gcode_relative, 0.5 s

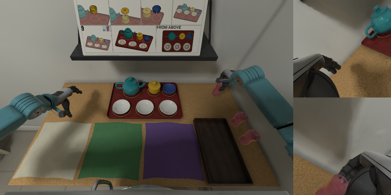R 603 -401 113, 14 -5 -99, 94 -31 15, 42, tips 16 17 124, 21 73 125, 4 74 125. L 493 358 93, 17 -1 -99, -98 9 -17, 96, tips 16 18 119, 21 -111 121, 4 -112 122. Base. Head 0 52. Camera 124 0 614, 61 0 -79, 0 -100 0

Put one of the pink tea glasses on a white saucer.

T1 G91 G1 X-45.4 Y96.1 Z2.0 A-0.1 B0.0 C7.7 S27.0
